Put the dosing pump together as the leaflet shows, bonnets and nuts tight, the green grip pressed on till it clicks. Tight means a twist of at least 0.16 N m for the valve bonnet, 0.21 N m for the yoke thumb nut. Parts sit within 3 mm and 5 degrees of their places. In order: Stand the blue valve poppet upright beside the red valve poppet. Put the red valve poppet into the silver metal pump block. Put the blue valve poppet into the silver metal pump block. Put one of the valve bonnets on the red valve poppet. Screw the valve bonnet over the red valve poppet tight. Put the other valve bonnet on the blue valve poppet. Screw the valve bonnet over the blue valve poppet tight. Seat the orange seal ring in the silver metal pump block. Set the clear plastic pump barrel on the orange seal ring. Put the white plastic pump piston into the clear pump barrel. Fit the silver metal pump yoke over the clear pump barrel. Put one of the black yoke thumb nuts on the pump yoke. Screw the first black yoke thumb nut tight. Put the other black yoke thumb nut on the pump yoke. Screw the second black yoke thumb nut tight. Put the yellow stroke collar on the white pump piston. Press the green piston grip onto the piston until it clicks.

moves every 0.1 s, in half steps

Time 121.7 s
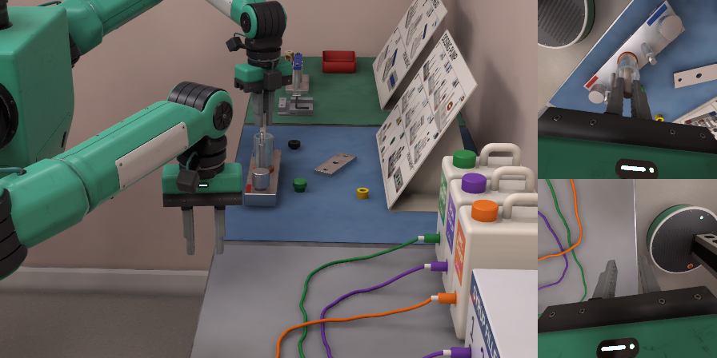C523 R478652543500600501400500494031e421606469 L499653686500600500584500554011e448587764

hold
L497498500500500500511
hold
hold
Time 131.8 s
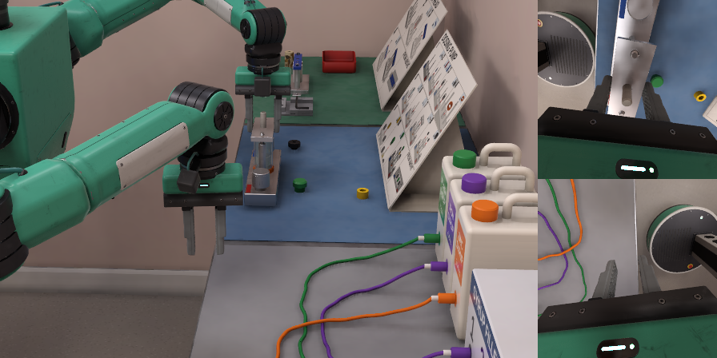C523 R478652543499600501400500494031e421606469 L499656686500600499600500496044e448590765

hold
hold
L497502500
L496506499
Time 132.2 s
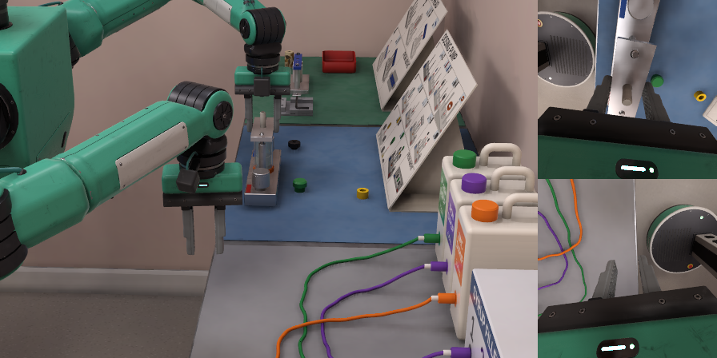C523 R478652543500600501400500494031e421606469 L499657686500600499600500496044e448590765

L496510499
L496508499
L496504499
L496500499
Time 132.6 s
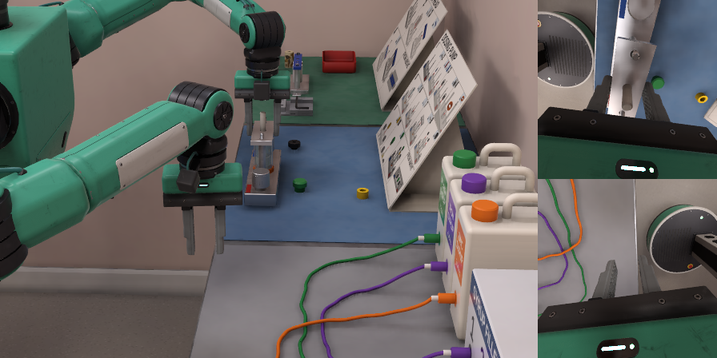C523 R478652543500600501400500494031e421606469 L499658686501600499600499496044e448591765

hold
hold
L496500499500500500510
hold
hold
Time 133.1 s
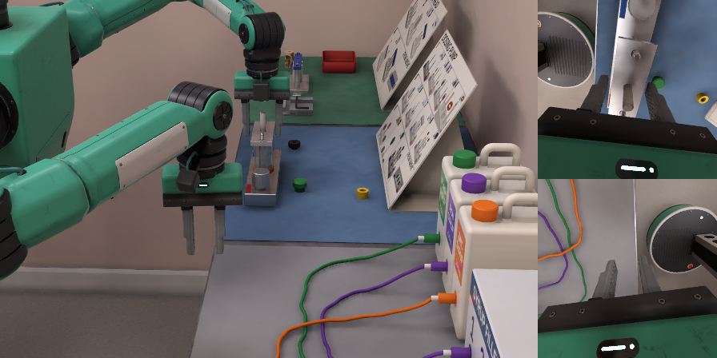C523 R478652543500600501400500494031e421606469 L499659686501600499600499496054e448591765

hold
L499490502
L499476502
L499452502
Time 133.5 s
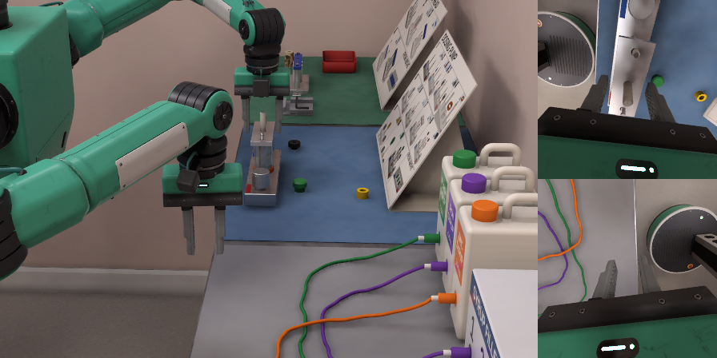C523 R478652543500600501400500494031e421606469 L499657686501600499600499496054e448591765

L499428504e491470498
L504422517500484500500
L512438536500454500500
L518464554500428500497
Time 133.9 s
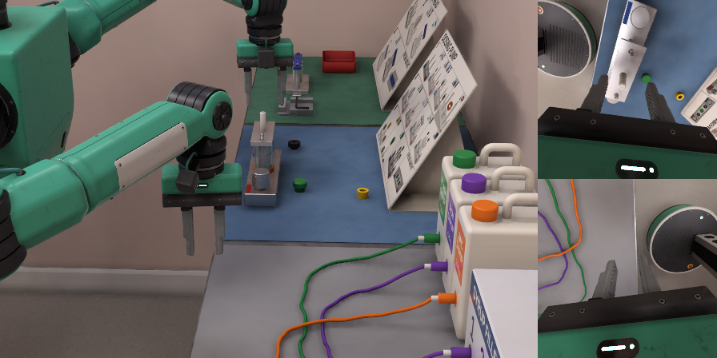C523 R478652542500600501400500494031e421606469 L500643690501600499599499510054e444586766

L520484566500412500500e472500518
L522502573500406500500e471502520
L524516574502404501500
L522530573502406501496
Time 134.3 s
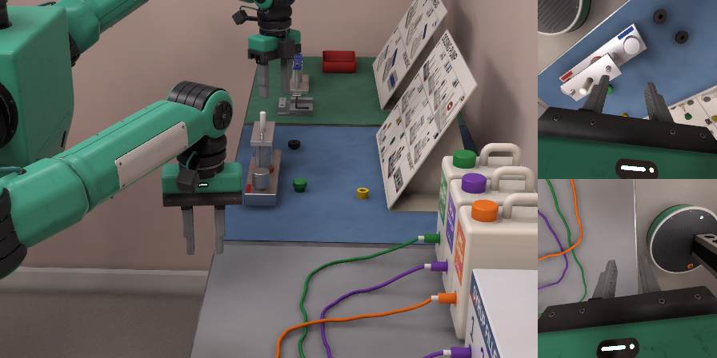C523 R478651543500600501400500494031e421606469 L505643706500600500566500575047e438587771

L522542573500406500500
L522554573501408498500e482524516
L521570572503410500500e488520511
L522580570500408500497e492524509
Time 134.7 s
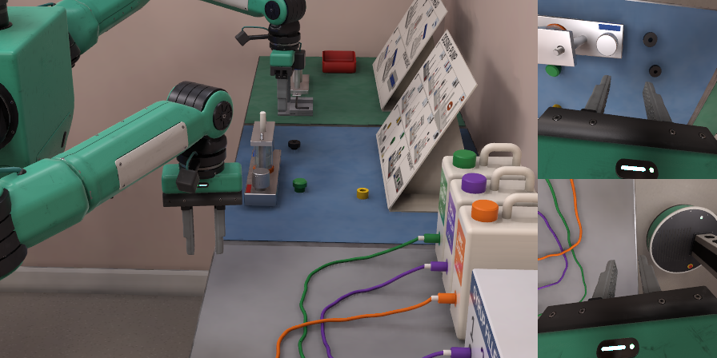C523 R478652543500600501400500494031e421606469 L510654720500600500513500599047e434592774

L524586572500408500500
L522582568500414500500
L517572561501426498500
L511552543501446498500
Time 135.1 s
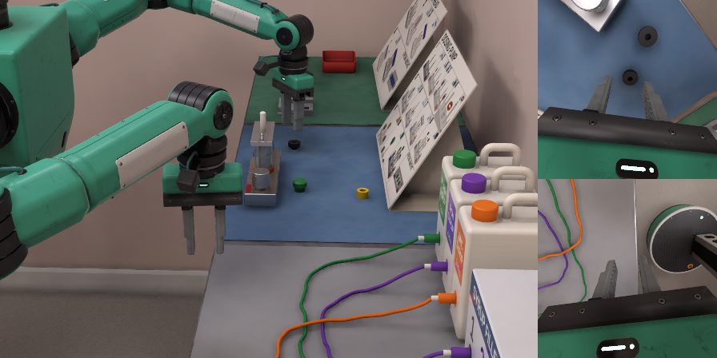C523 R478652543500600501400500494031e421606469 L515673735500600500449500586044e433598776

L505532522501470498500
L501518508501486498500
L499506502
hold
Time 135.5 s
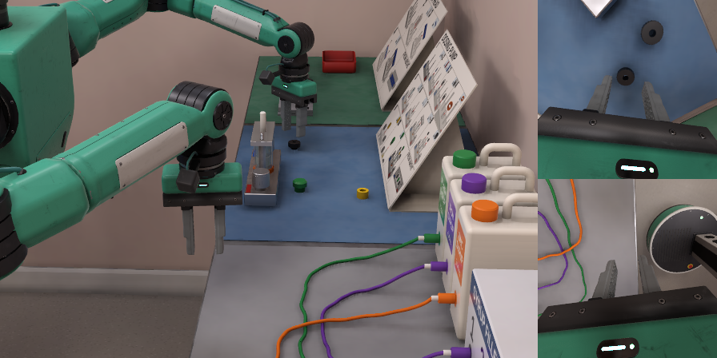C523 R478652543500600501400500494031e421606469 L516676737500600500440500580044e433600776

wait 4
L498496499
hold
L498498499
hold
L498500499
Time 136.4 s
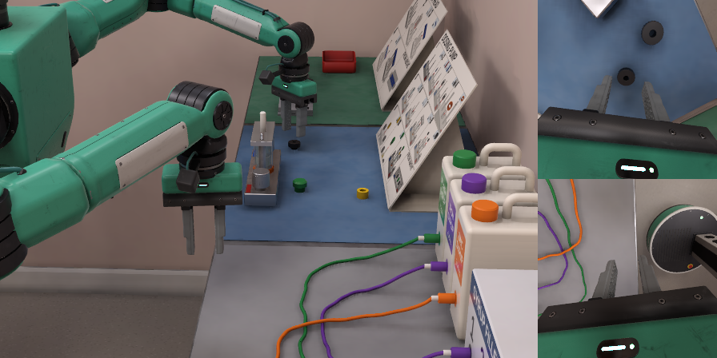C523 R478651543500600501400500494031e421606469 L516676737500600500440500580044e433600776

L498506499e511492493
L500516497e509498495
L500526497e512506495
L498534499499500502500e512510495
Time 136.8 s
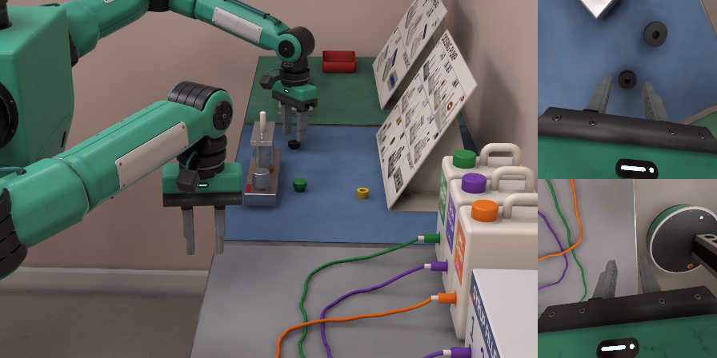C523 R478651543500600501400500494031e421606469 L516680737500600501440500580044e434600775

L500530500
L498520499
L498508499
hold
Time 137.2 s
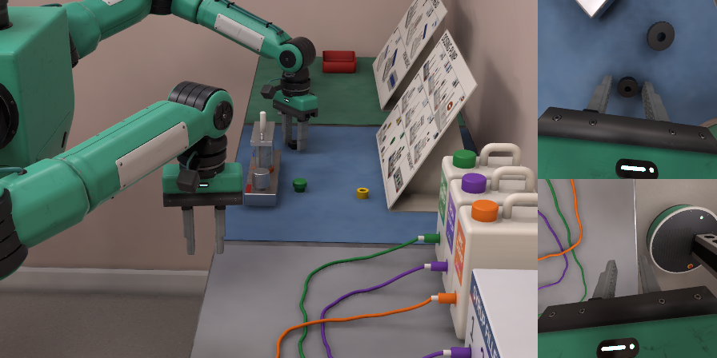C523 R478652543500600501400500494031e421606469 L516685737500600500440500580044e436601775

hold
L497498500500500500471
hold
hold
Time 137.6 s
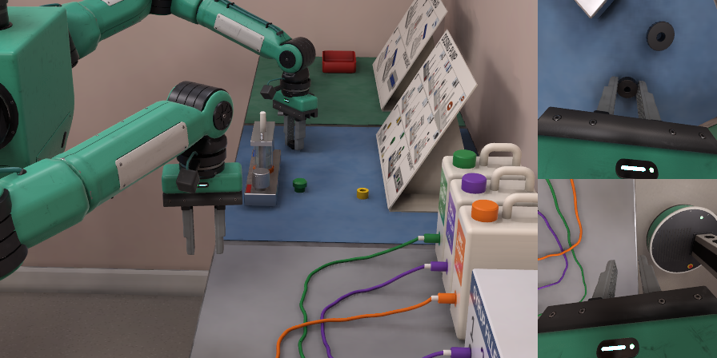C523 R478651543500600501400500494031e421606469 L516685737500600500441500580027e436601775

hold
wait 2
L498484499
L497470497
L493454489498492499500
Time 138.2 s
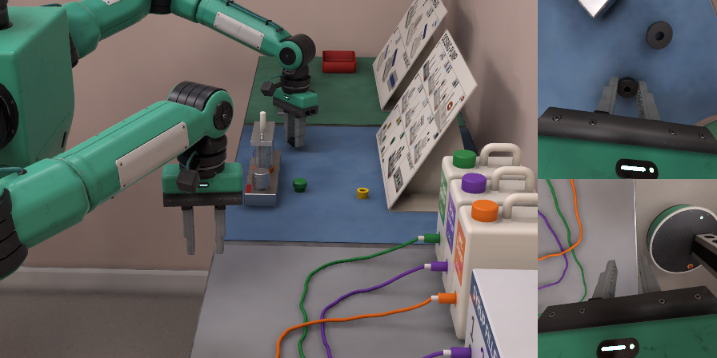C523 R478652543500600501400500494031e421606469 L516683737500600500440500580027e435601775

L488442477500480500500
L480428458500462500500e496474499
L473418439500446500500e498466496
L469410430502438501500
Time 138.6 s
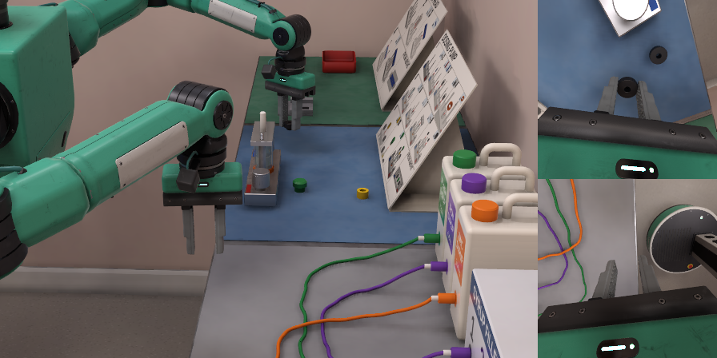C523 R478651543500600501400500494031e421606469 L513668729501600499422501563027e433596775

L468410429502438501500
L468412429500436500500
L466420428500434500500
L463442425499432502500e521462478
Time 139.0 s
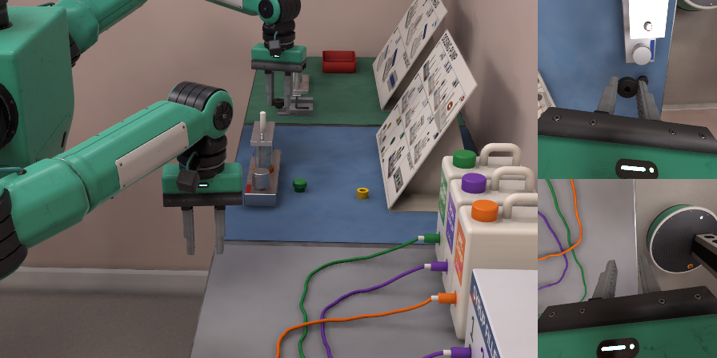C523 R478652543500600501400500494031e421606469 L506650713501600500402501521027e434590773

L463466422499430502500e523460475
L468486432499436502500e524472478
L475498448500448500500
L485512472500470500500
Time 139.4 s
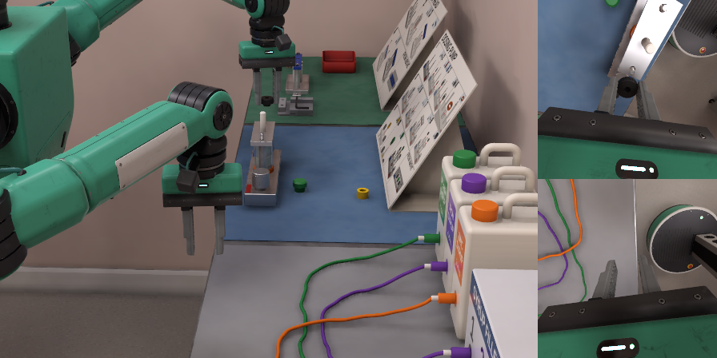C523 R478652543500600501400500494031e421606469 L501646700500600500402500480027e438583769

L490518487
L494512495
hold
hold
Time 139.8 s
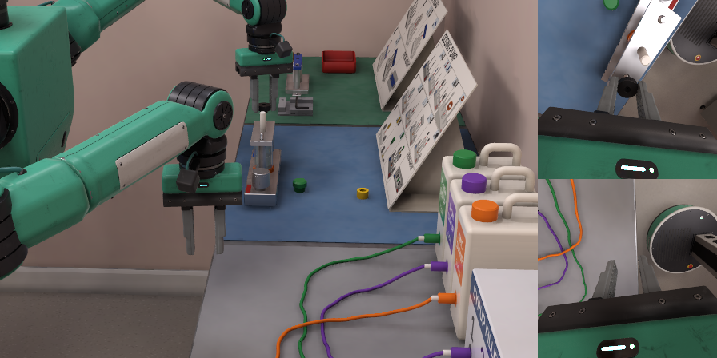C523 R478652543500600501400500494031e421606469 L499649697500600500404500472027e439584769

hold
L499502502
L500506503498500499500
L500508503
L499508502497500497500
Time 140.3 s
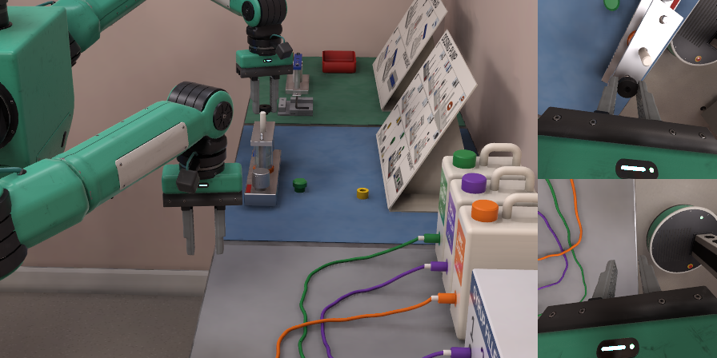C523 R478652543500600501400500494031e421606469 L500650698500600499404500472027e439585769

L499508502
L499508502
L497510500
L497510500
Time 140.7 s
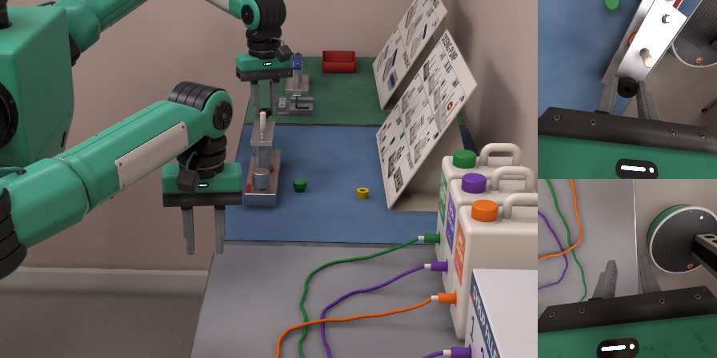C523 R478652543500600501400500494031e421606469 L500652698501600498404501472027e439586770

L497508500
L497508500
L497506500
hold
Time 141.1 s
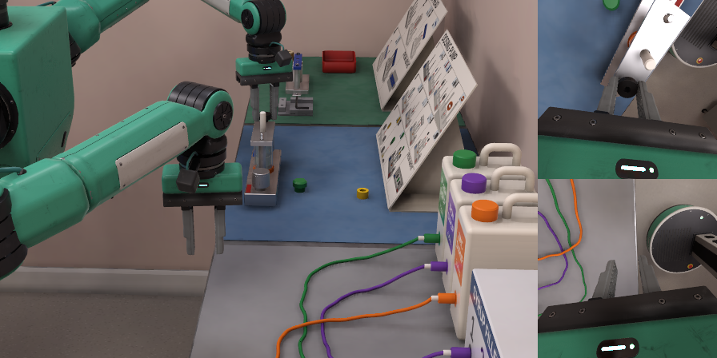C523 R478652543500600501400500494031e421606469 L500654698501600498404501472027e439586770

hold
L498500499500548500500
L498500499500596500500e506506499
L497500500500620497500
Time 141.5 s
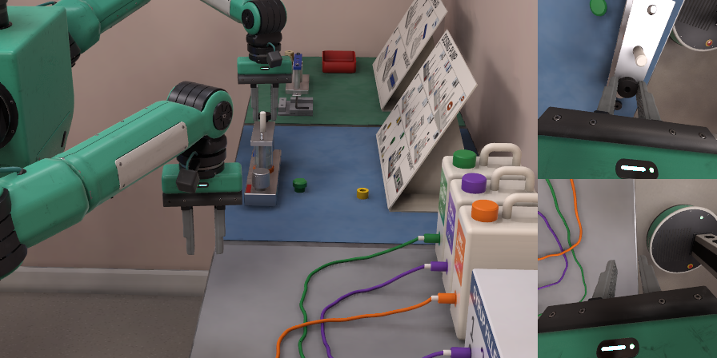C523 R478651543500600501400500494031e421606469 L500654698501600498400501504027e439587770

L497500500500622497500e504506498
L497500500501620498500
L497500500500620497500e504506498
L497500500500622497500
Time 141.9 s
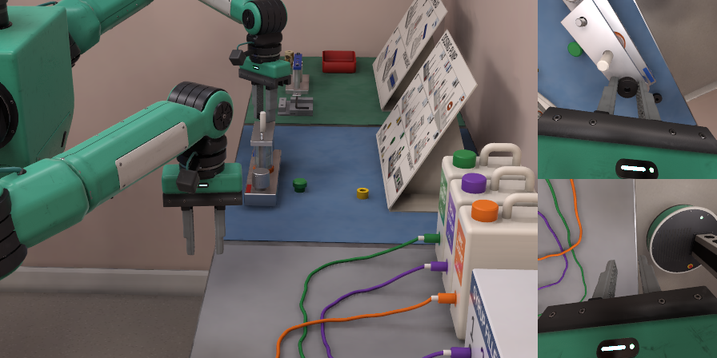C523 R478652543500600501400500494031e421606469 L499654698500600499439501579027e440589770

L497500500500622497500
L497500500498620499500e504506498
L497500500500620500500
L497500500500622500500
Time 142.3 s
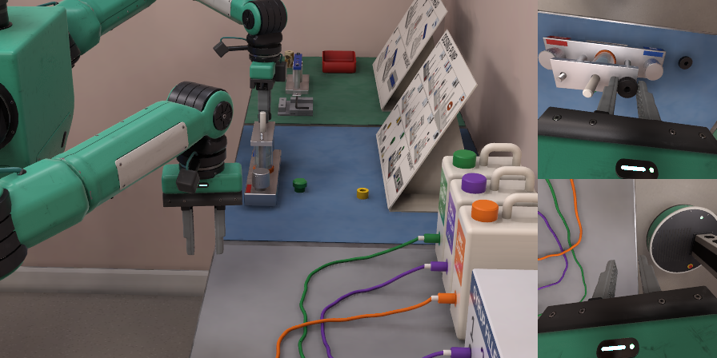C523 R478652543500600501400500494031e421606469 L499654698500600499511501599027e440590770

L499500502498622499500e504508498
L499500502500622497500
L499500502500620497500
L500500500501620498500e506508499
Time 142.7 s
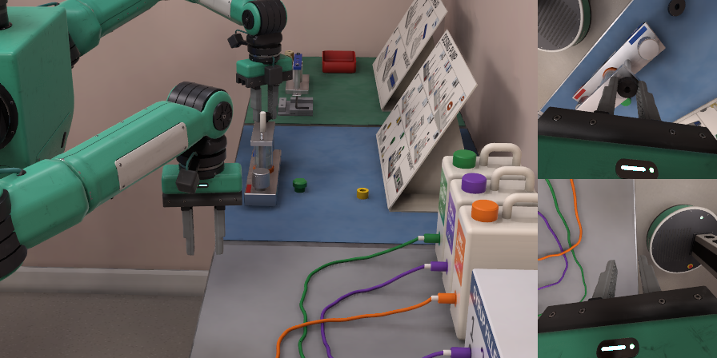C523 R478652543500600501400500494031e421606469 L499654698500600500589500545027e440592770

L500500500501622498500
L500500500500622497500e501500498
L500500500500620497500
L500500500500620497500
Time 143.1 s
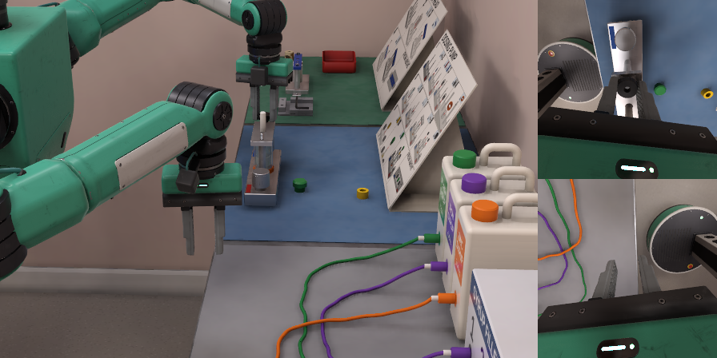C523 R478652543500600501400500494031e421606469 L500654698500600500592500461027e441593770

L500500500500620497500e500508503
L500500500498622496500
L498500499498622496500e499504502
L498500499500620497500
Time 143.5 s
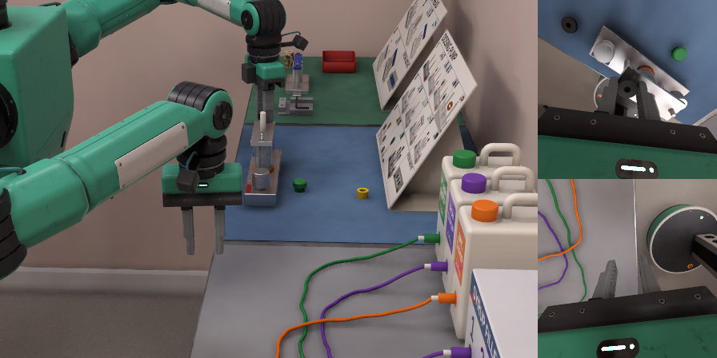C523 R478652543500600501400500494031e421606469 L500654698501600500528500404027e440594771

L498500499498620499500
L498500499498622499500e499506502
L498500499498614499500
L498500499498570499500
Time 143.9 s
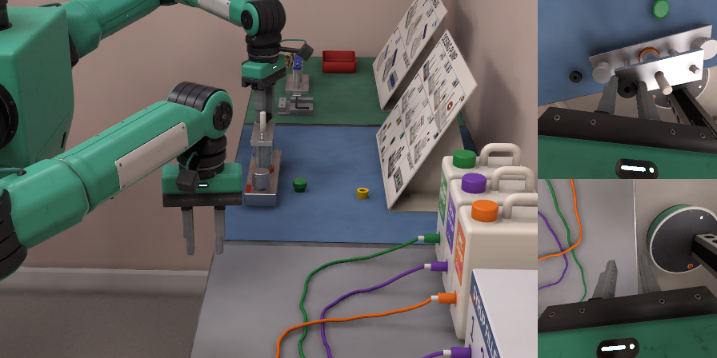C523 R478652543500600501400500494031e421606469 L500654698501600499446500416027e440596771

L498500499498526499510
L498500499498502499507
L498500499498490499500
L497498500500448500500
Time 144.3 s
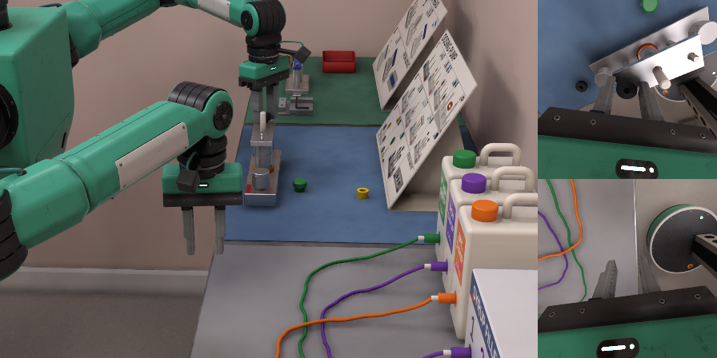C523 R478652543500600501400500494031e421606469 L500655698502600499439500421034e440596771

L496498502500404503500e507494495
L499498502500382503500
L499498502499378502500e505492494
L497500500500376500500
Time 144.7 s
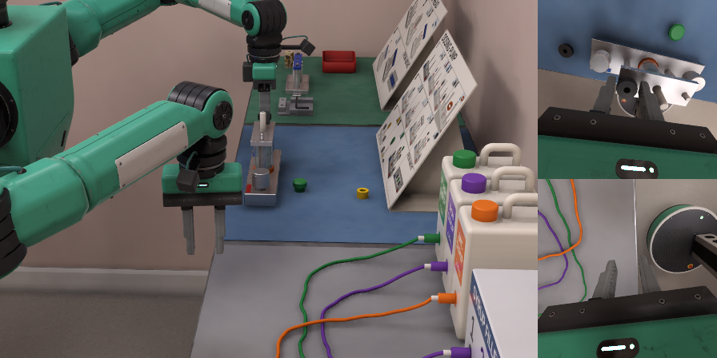C523 R478652543500600501400500494031e421606469 L500655698501600499511499401034e440595771

L497498500500378500500e501488496
L497498500499378502500
L497496500499378502500
L497498500499376502500e504492495
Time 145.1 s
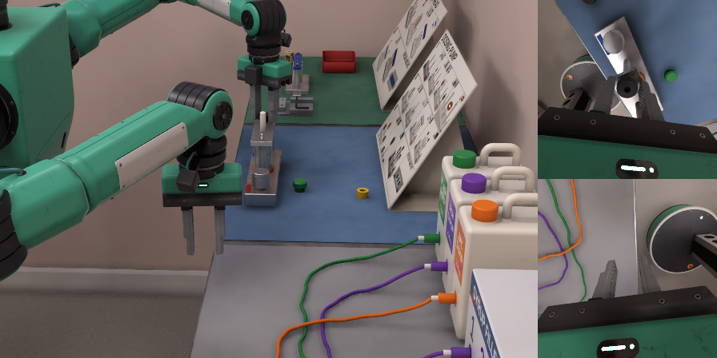C523 R478652543500600501400500494031e421606469 L500655698501600499584499446034e440594771

L498500499502376501500
L498498499502378501500
L497498500500378500500e503494497
L499498502499378502500
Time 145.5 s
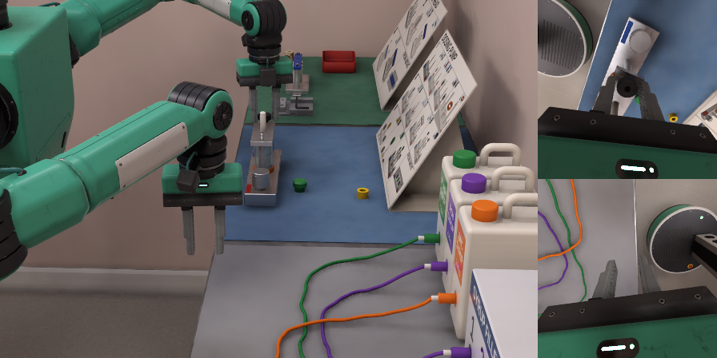C523 R478652543500600501400500494031e421606469 L500655698501600500595499531034e440592771

L499498502499376502500e503490497
L497500500499378502500
L497498500500378500500
L497498500500378500500e501490496
